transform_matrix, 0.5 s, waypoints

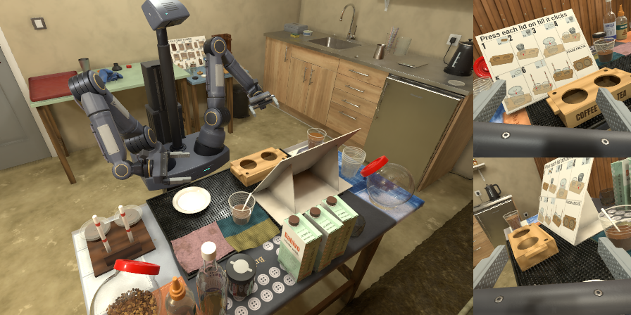R 397 -127 165, 40 91 -7, 88 -41 -23, 110. L 235 376 204, 93 -37 -7, -37 -87 -33, 110. Base. Camera 1172 -428 782, -68 46 -58, 56 83 0
right matrix: 0.238 0.884 0.403 0.397 -0.030 -0.408 0.913 -0.127 0.971 -0.229 -0.070 0.165; gripper: 0.110
left matrix: -0.061 -0.375 0.925 0.235 -0.330 -0.867 -0.373 0.376 0.942 -0.328 -0.071 0.204; gripper: 0.110
base: 0.000 0.000 0.000

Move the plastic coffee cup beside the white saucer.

right matrix: 0.237 0.884 0.403 0.397 -0.030 -0.408 0.912 -0.127 0.971 -0.229 -0.070 0.165
left matrix: -0.102 -0.682 0.725 0.370 -0.677 -0.486 -0.552 0.332 0.729 -0.547 -0.412 0.194
